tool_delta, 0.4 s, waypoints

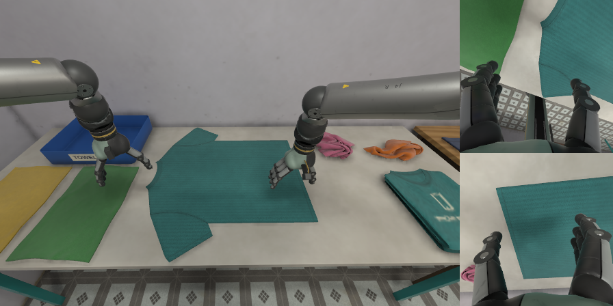R 219 514 423, 0 100 0, -100 0 0, 123, tips 0 -71 146, 23 70 147, 0 70 147, -23 70 147. L -338 455 413, 0 100 0, 93 0 37, 122, tips 0 70 146, 23 -70 147, 0 -70 147, -23 -70 147. Base. Head 0 42. Camera 671, 0 67 74, 100 0 0

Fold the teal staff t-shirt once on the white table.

R508490504500500500490t500500498i500497499m500497499r500497499 L476511504500499468489t500499498i500504499m500504499r500504499 B500500500
